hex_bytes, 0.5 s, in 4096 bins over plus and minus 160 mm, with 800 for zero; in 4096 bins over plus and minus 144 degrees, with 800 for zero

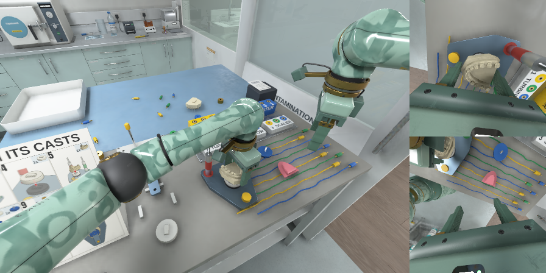R 272 287 323, 0 100 -1, 49 0 87, 70. L 94 440 326, 0 100 -1, -49 1 87, 70. Base. Head 0 42. Camera 516, 0 67 74, 100 0 0

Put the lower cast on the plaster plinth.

8008008008008008005C37EC8198C8800800800752800800800800800
